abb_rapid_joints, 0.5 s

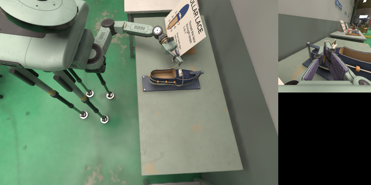R joints -97 77 84 111 30 39 68, 733 125 163, 65 -75 -7, -76 -65 1, 2. Torso joints 607. Base. Camera 560 -453 1024, -5 35 -93, 99 15 0
MoveAbsJ [-97.0,76.6,84.3,111.1,30.2,39.3,68.0], vmax, fine, tool0;
g_MoveTo 2.4;
Set_torso [606.8];
Set_base [0.0,0.0,0.0];

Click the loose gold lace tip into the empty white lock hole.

MoveAbsJ [-92.7,89.4,79.5,107.8,25.8,44.1,59.4], vmax, fine, tool0;
g_MoveTo 0.3;
Set_torso [609.2];
Set_base [0.1,-0.1,0.0];
